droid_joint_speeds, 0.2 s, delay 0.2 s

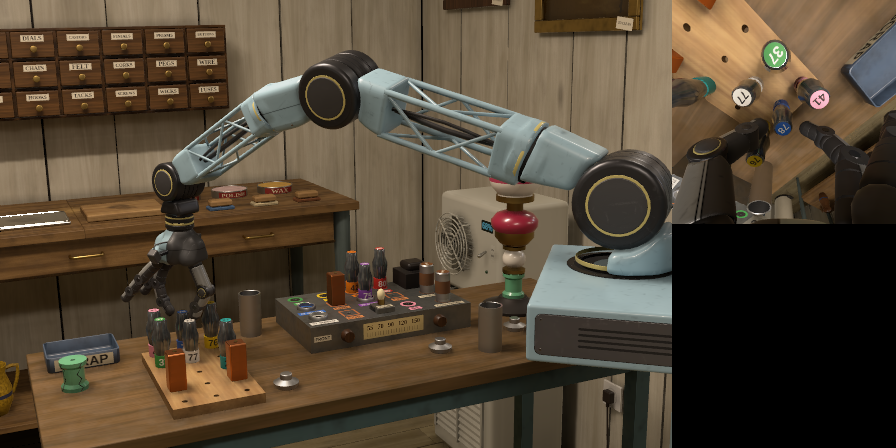R joints 7 66 -13 54 14 58 -11, 946 -196 116, 5 -1 -100, 99 -15 5, 42, tips 0 -34 175, 30 125 157, 0 32 178, -30 124 157. Torso joints 563. Base. Camera 44 1346 669, 33 -92 -21, -94 -33 -3

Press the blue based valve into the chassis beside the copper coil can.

[0.00, 0.00, 0.00, 0.00, 0.00, 0.00, 0.00, 0.80, 0.000, 0.011, 0.000, 0.000, 0.000, 0.000, 0.000, -0.017, 0.000, 0.000, 0.000, 0.000, 0.000, 0.000, 0.000, 0.00]
